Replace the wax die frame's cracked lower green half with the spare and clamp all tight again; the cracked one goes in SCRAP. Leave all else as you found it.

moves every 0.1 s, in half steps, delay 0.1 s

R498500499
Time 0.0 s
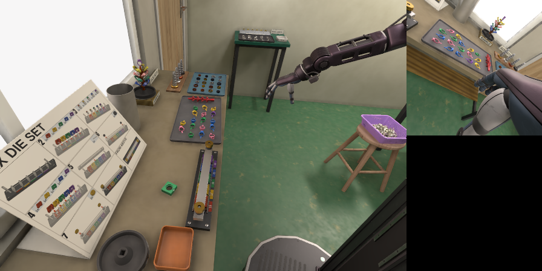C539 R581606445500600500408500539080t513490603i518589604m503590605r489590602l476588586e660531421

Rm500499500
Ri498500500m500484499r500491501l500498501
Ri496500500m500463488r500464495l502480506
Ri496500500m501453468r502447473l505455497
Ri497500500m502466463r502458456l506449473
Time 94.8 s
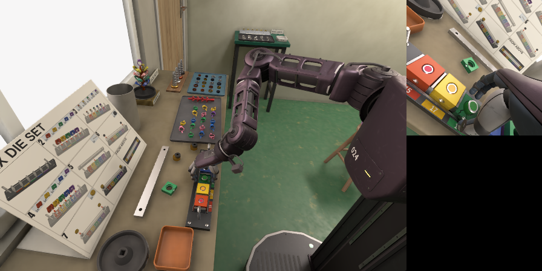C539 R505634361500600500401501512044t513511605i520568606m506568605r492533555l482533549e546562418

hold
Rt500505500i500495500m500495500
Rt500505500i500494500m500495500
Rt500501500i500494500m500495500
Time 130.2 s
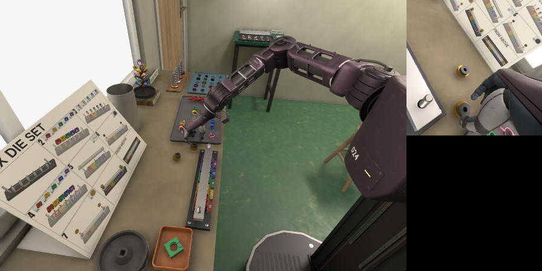C539 R495633405500600500404500473018t512518604i513561605m505537563r492534556l482533550e570558439

R501516498
R501506498i500494500
Rt500504500i500494500
Ri500494500
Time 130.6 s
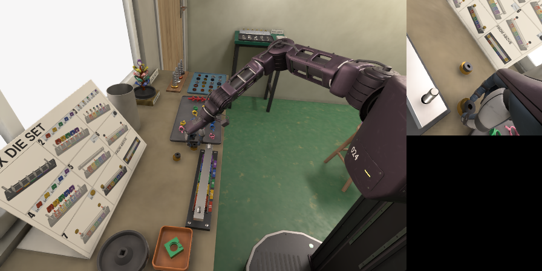C539 R495635404500600500404500473010t512523604i513555606m505537563r492534556l482533550e570560439

Rt500503500i501493499
Rt500501500i501495499
Rt501506498i502491497m500500498r500500499l500500499
Rt501511497i502488496m500500497r500500497l501500498
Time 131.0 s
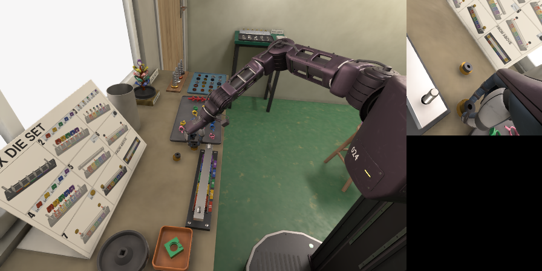C539 R495635404500600500404500473009t512523605i513553606m505537563r492534555l482533550e570560439

Rt501512497i501488496
Rt501512496i501488496m500500497l501500498
R501498498r500500498l500500498
R501492498m500500497r500500498l500500498
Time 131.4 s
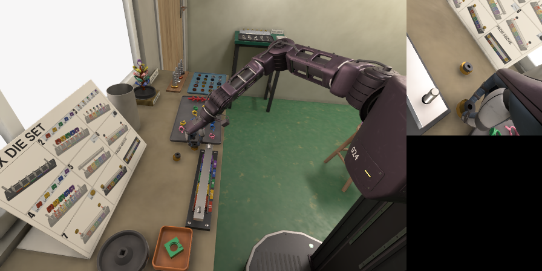C539 R495635404500600500404500473007t513524604i513552605m505537559r492534552l483533547e570560439

R506478494t501512497r500500498l500500498
R515456485
R530440473m500500498r500500498l500501498
R547432457
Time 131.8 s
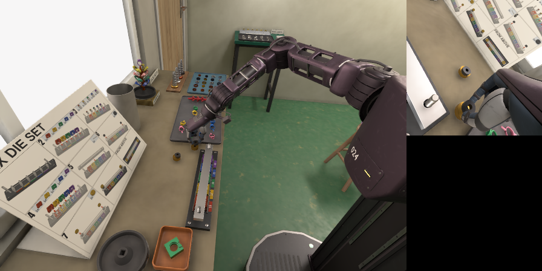C539 R498628402500600500404500473007t513524604i513552605m505537556r492534550l482533545e573557441

R555438452
R550450456m500500498r500501498l500501499
R537474468
R523502478e501496498
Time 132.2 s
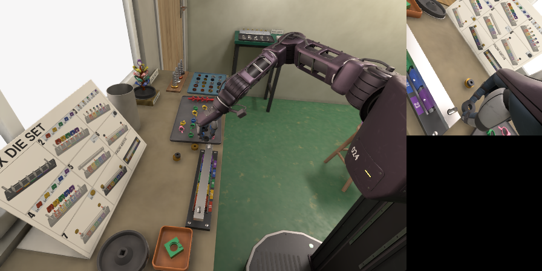C539 R507618394499600501404500473007t513524604i513552605m505537554r492534548l482534543e578555443

R511518488m500501499r499501499l500501499
hold
hold
hold
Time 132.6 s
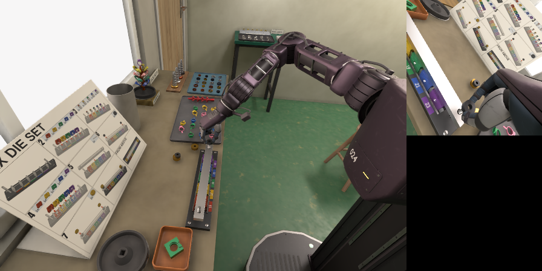C539 R509621393500600500404500473008t513524604i513552605m505538553r491535547l482535543e578555443

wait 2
R501502498
R501506498
R499510497
R499510497
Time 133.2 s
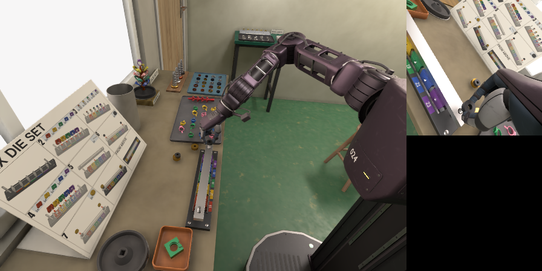C539 R509622393500600500404500473008t513524604i513552605m506538553r491535547l482535543e577555443

R501510498
R501510498
R501510498
R501510498
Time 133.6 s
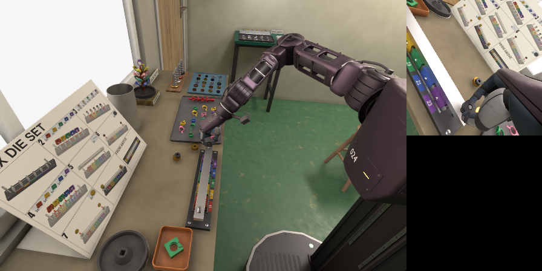C539 R509624393500600500404500473008t513524604i513552605m506538553r491535547l482535543e577556443

R501510498
R501510498
R501510498
R501508498
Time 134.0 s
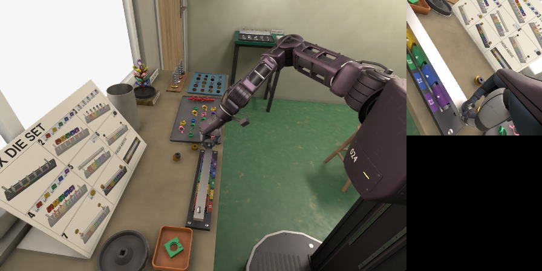C539 R509626393500600500404500473008t513524604i513552605m506538553r491535547l482535543e577557443

hold
hold
Rt501509498i501491498r500501500
Rt500503499i500497499
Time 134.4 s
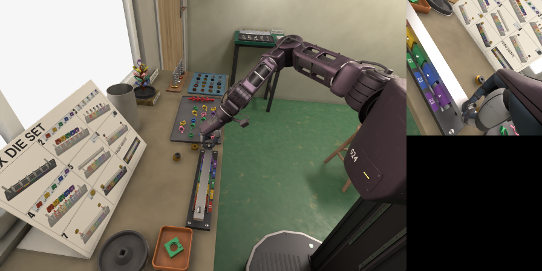C539 R509626393500600500404500473008t512524604i513552605m506538553r491535547l482535543e576557442

Rt500499500i500501500r500499500
Rt500497500i500503500r500499500
Rt500495500i500504500
R501502498500502500500t500492500i500508499m500498503r500500503l500499503
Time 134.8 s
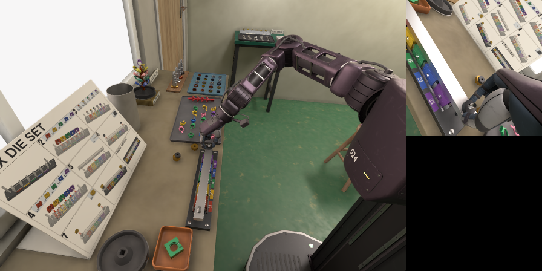C539 R509627393500600500404500473012t512521604i513556606m505538553r491535547l482535543e576557442

Rt500494500m500499503r500499503
Rt500498500i500504500m500499506r500499506l501498505
Rm500500505l500499502
Ri500499500m500500505l500500501
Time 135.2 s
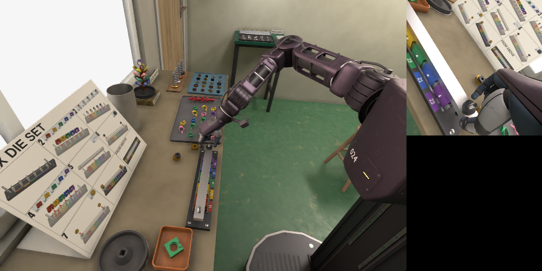C539 R509627393500600500404500474020t512517604i513562605m506536559r492534553l482533547e576558442

Ri500499500r500500502l500500501
R501494498m500500502
R501486498r500500502
R494478503t500498500i500503500l500500501
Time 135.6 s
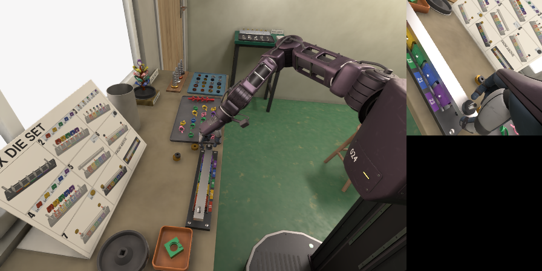C539 R509626393500600500404500474019t512517604i513561605m506536562r492533555l482533548e577557443

R483478511l500500501
R463492528i500502500
R439518547500498500500l501500501
R434538553
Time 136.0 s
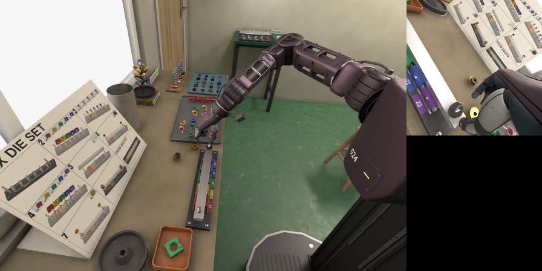C539 R504624397500600500404500474022t512515604i513564605m506536562r492534556l482533549e576556442

R447550540e463508480
R473542522e473508486
R489522508e488506493
Re500502500
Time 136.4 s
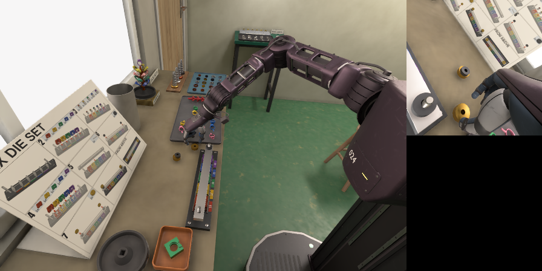C539 R495632404500600500404500473022t512515604i513564605m506536562r492534556l482533550e569557439

hold
hold
R505508498
R510518498
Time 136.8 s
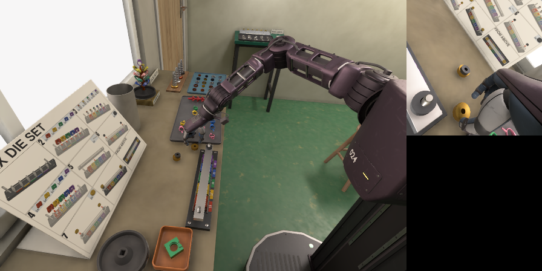C539 R495633404500600500404500473022t512515604i513564605m506536562r492534556l482533550e569557439

R508526497
R504526497t501505500i500495500
R501518498
Ri500495500
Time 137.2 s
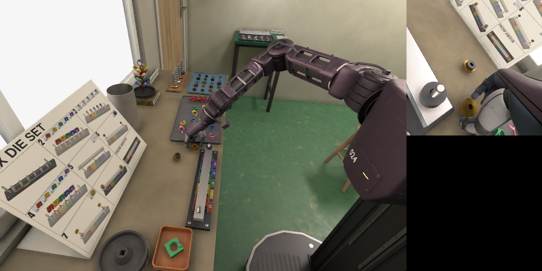C539 R496638404500600500404500473017t513518604i513561605m506536562r492534556l482533550e569560439

Rt500503500i500495500
R501498498t500503500i500495500
Ri500499500
Rt500502500i500497499
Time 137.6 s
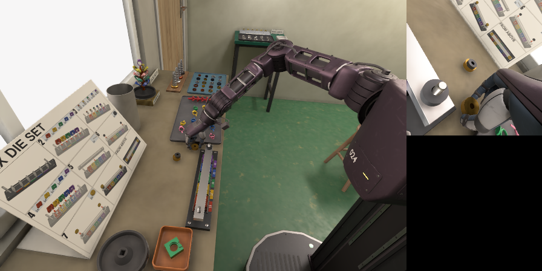C539 R496638404500600500404500473014t513520604i513557606m506536562r492534556l482533550e569560439

Rt500506499i501492498m500500499r500500498l500500499
Rt501511498i502488497m500500497l500500498
Rt501511497r500500497
R501496498t501513497i502488497m500500497l501500498
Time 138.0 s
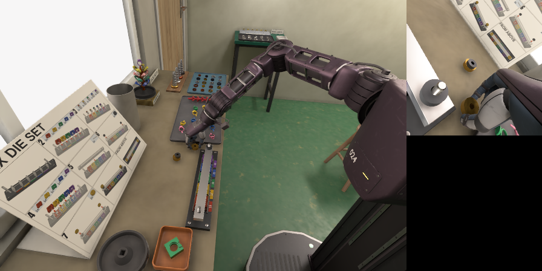C539 R496638404500600500404500473012t513521604i513556605m506536560r492533554l482533548e569560439

R501492498i501488497m500500497r500500498l501500498
R505472496t501512497r500500498
R508446493500502500500m500500497r500500498l500500498
R519422481500504500500
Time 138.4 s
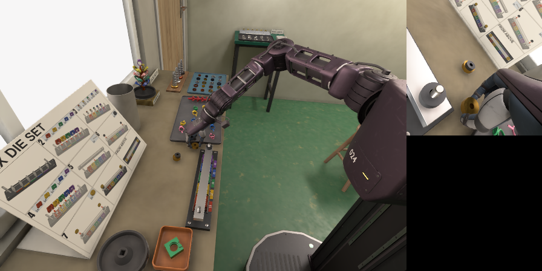C539 R496635404500600500404500473012t513521604i513556605m506537557r492533552l483533546e569560439

R536414467500504500500m500500497r500500498l500500498
R551424455500504500500
R555446452
R547474459500502500500m500501499r500501498l500501499
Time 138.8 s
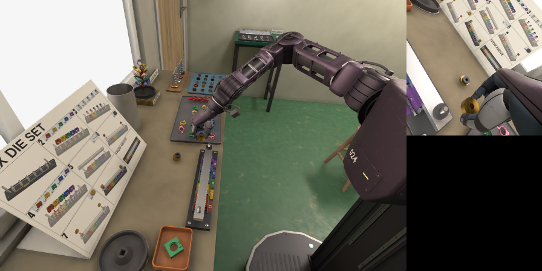C539 R503620398500600500403500476012t513521604i512556605m506537554r492533550l482533544e576555442

R528500472500502500500
R516514483
hold
hold
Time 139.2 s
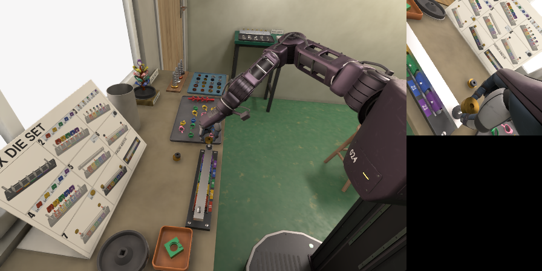C539 R509620393500600500403500477012t513521604i512556605m506538553r492534548l482534543e578555443

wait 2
R501502498
R501504498501502498500e495496497
R501508498e495496497
R501508498
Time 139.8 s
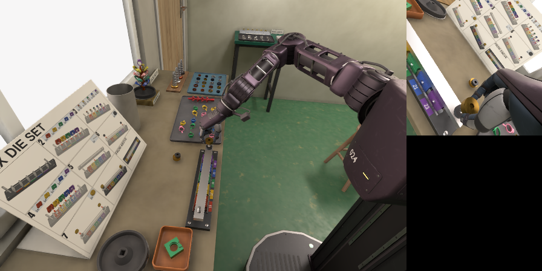C539 R509621393500600500403500477012t513521604i512556605m506538553r492534548l482534543e578555443

R501510498
R501510498
hold
hold
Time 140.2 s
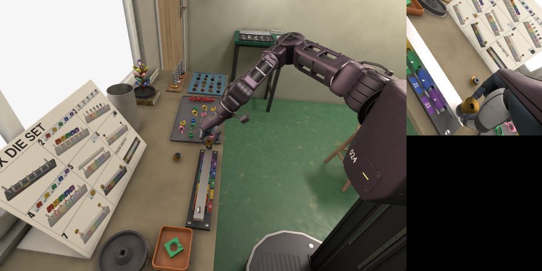C539 R509623393500600500403501477012t513521604i512556605m506538553r492534548l482534543e577555442

hold
R501500498t500506499i501494499
R501500498500498500500t499500500i500499500
Rt500498500i500502500
Rt500496500i500504500
Rt500493500i500508500m500499502r500500502l500500501
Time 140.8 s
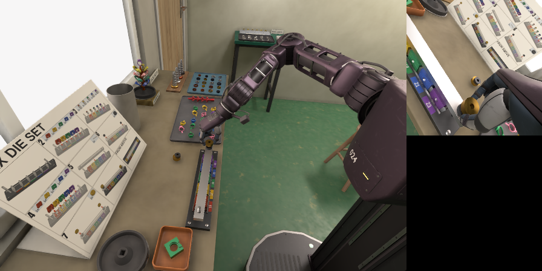C539 R509623393500600500403500477015t513519604i512558606m506538553r492534548l482534543e577555443

Rt500495500i500506500m500500505r500498502l500499503
Rm500500505r500500504
R506500501m500500505r500500503l500499505e504492502
R516500508m500500504e515498506
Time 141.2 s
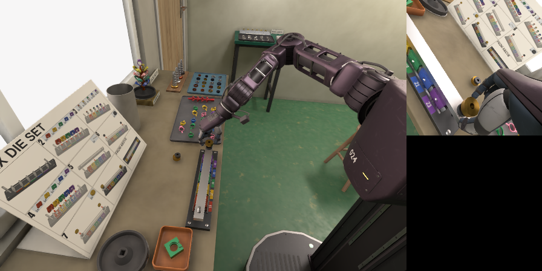C539 R509623393500600500403501477024t513514604i512564606m506537558r492533551l482533546e577555443

R523500517m500500504r500500502e531498514
R524502524t500501500
R522500523r500500502l501500501
R525502518i501495499
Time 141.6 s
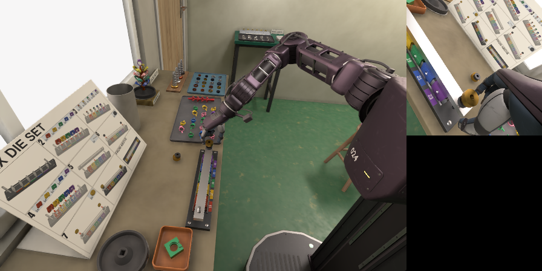C539 R512623397500600500403500477025t513514604i512568606m506537562r492533554l482533549e583555445

R525500504500500500500i501494499
R527498492i502493499r500500501
R525498479i502493500
R521498468i502493500
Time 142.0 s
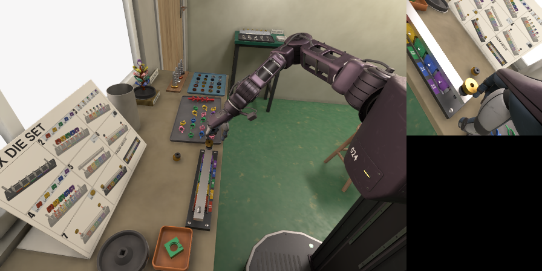C539 R516623399500600500403500478024t513515604i511566605m506537562r492533555l482533550e587556446

R513500457i502495500
R501502455i502500501
R486504466500498500500i502504501
R479504480i501506501
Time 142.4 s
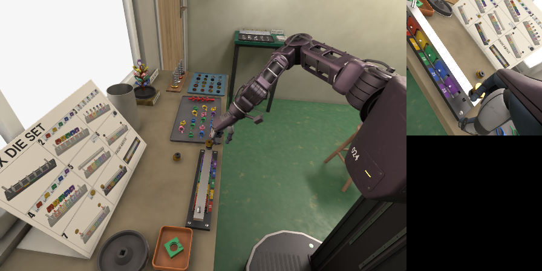C539 R519623392500600500403500477019t513515604i513557605m506537562r492533555l482533550e583557445

R474502493i500506501
R475498505i499504500
R478498516i499504500
R481500528i498505500
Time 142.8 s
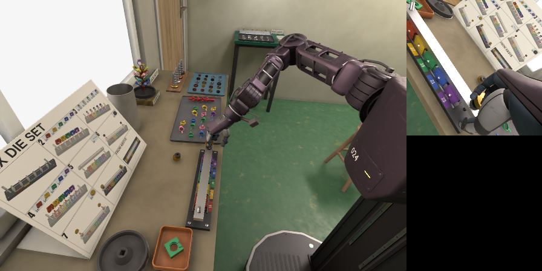C539 R515623391500600500403500477021t513515604i515561605m506537562r492533555l482533550e580556444

R490500536i498504500
R501500537i497499500
R513500527i497495500
R521498516i498492500
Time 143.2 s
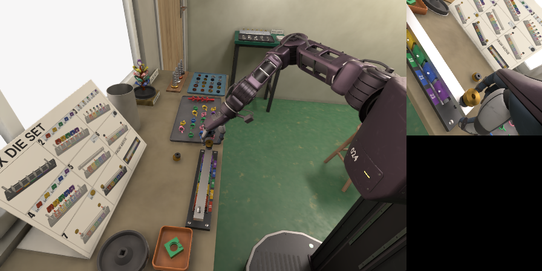C539 R512624397500600500403500477026t513515604i513571606m506537562r492533555l482533550e583556445

R525498504i499493499
R527498492i501494499
R525500479i501494499
R520498467i501494500e493496496
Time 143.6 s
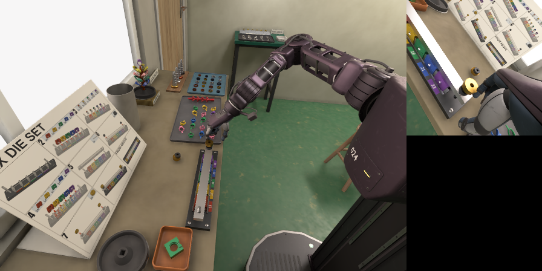C539 R517624399500600500403500478023t513515604i511565605m506537562r492533555l482533550e587557446

R511500458i501497500
R499500459
R487502468i500505501
R479502480i500507501
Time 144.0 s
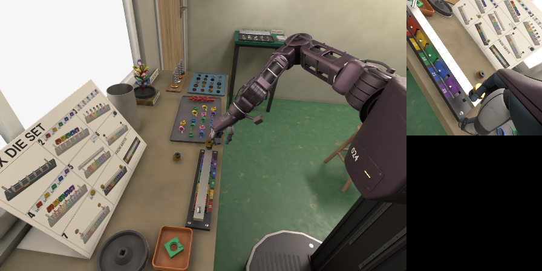C539 R519623392500600500403500477019t513515604i513557604m506537562r492533555l482533550e583556445

R474502493i500508501
R472502506i500509501
R475502518i499509501
R479502527i498509501
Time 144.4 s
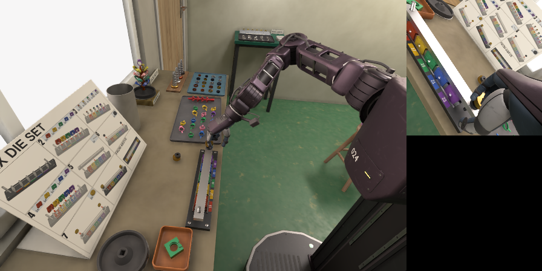C539 R514623391500600499403500476021t513515604i515560605m506537562r492533555l482533550e579556444

R488502536i498508500
R499502536i498500500
R513500527i498496499
R519498515i498494500
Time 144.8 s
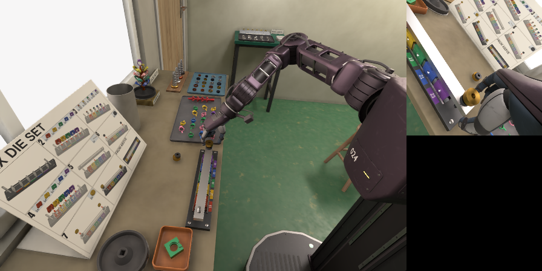C539 R513624397500600500403500477026t513515604i513571606m506537562r492533555l482533550e583556445

R523498503i499494500
R524498492i500494500
R524498481i501494499
R521500468i502493499
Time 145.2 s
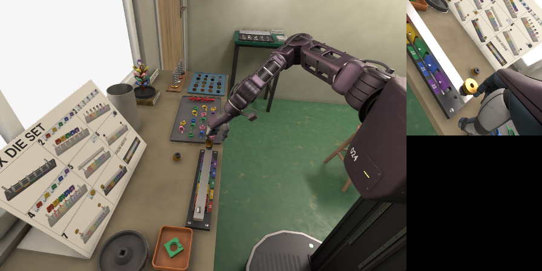C539 R516624399500600500403500478025t513515604i511568605m506537562r492533555l482533550e587557446

R513500457i502493500
R499500454
R486502466i501503501e469490490
R477504479i500506501
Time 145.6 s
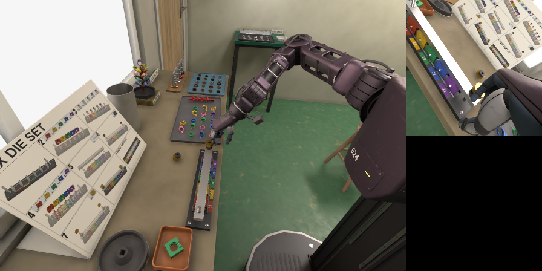C539 R518623392500600500403500477019t513515604i513557605m506537562r492533555l482533550e583557445

R474502493i500507501
R475500505i500506500
R477498517i499507500
R481500528i498508500
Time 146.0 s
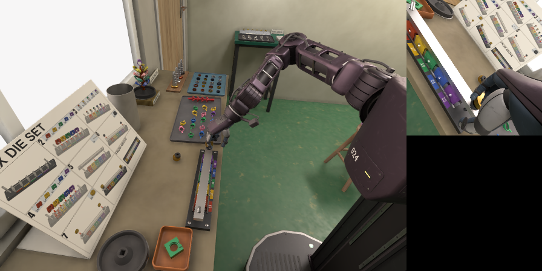C539 R514624391500600500403500476020t513515604i515560605m506537562r492533555l482533550e579555443

R488500536
R501502537
R513500527i498496500
R521498516i499494500
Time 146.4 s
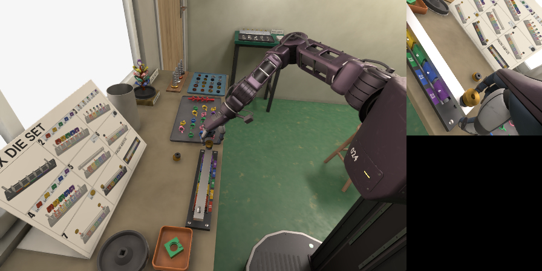C539 R512624396500600500403500477026t513515604i512571605m506537562r492533555l482533550e581555444

R523498503i500494500
R524498492i501494500
R524500481i501495500
R521500468
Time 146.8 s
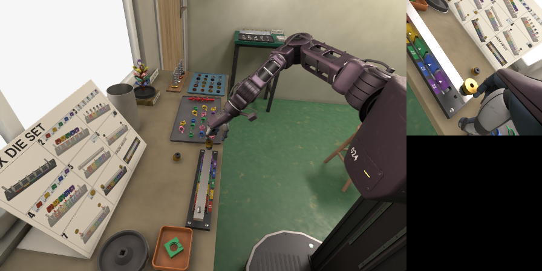C539 R516624399500600500403500477024t513515604i511567605m506537562r492533555l482533550e586556446

R513500459i502495500
R499500454
R486502466i501504501
R477504479i500506501
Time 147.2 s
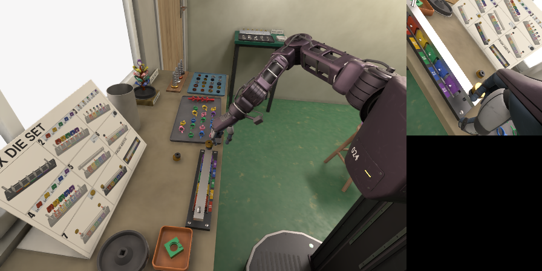C539 R519623392500600500403500477019t513515604i513557605m506537562r492533555l482533550e583557445

R474502493i500508501
R472500506i500506500
R468498513i499507500
R462498516i498507500e483486493
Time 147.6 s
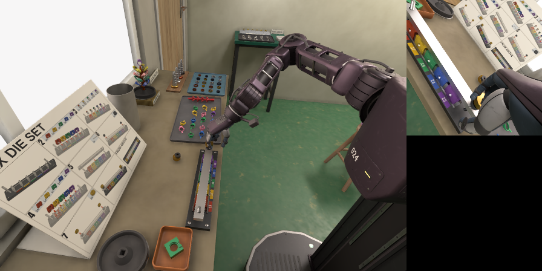C539 R514624391500600500403500476021t513515604i515561605m506537562r492533555l482533550e579556443

R467496514i498505500
R483496507i499500500
Ri500498500
Ri500497500
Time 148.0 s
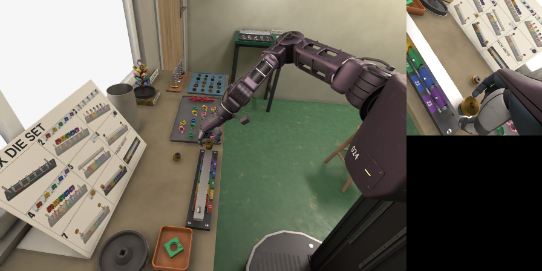C539 R509624393500600500403500477024t513515604i513567605m506537562r492533555l482533550e577554443

hold
R503500499
R512502504i500499500
R519504510
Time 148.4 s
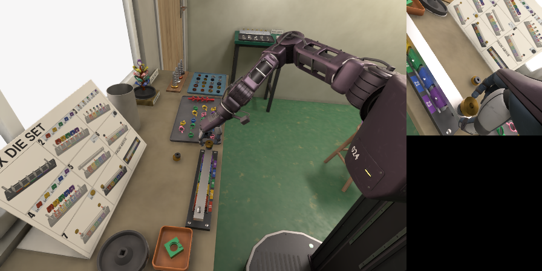C539 R509624394500600500403500477023t513515604i513565605m506537562r492533555l482533550e577554443

R525502520
R526502527
R532500526i500495500
R539500516i500493500
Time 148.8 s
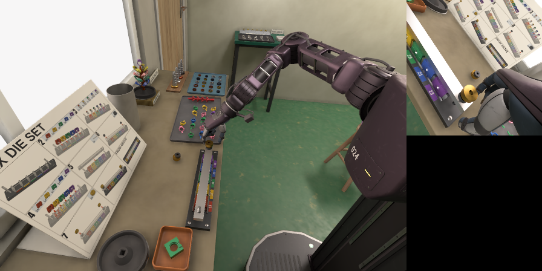C539 R514624398500600500403500477026t513515604i512570606m506537562r492533555l482533550e584555445

R546500495i501491499
R544500473
R522500450i501496499
R494500443i500501500
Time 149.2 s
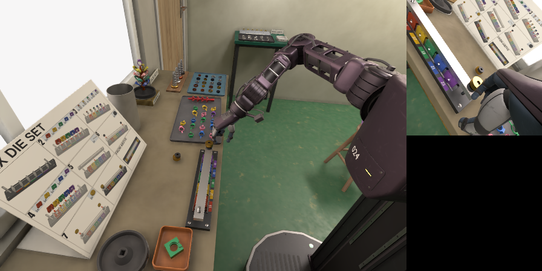C539 R521624397500600500403500477021t513515604i513561605m506537562r492533555l482533550e589557447

R473500456i500503501
R464500483
R466500505e476488490
R471500516
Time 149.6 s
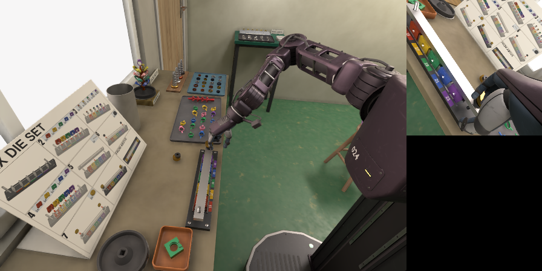C539 R516624390500600500403500477022t513515604i513563605m506537562r492533555l482533550e580556444

R479498527
R486500535i498503500
R499502540
R513500536
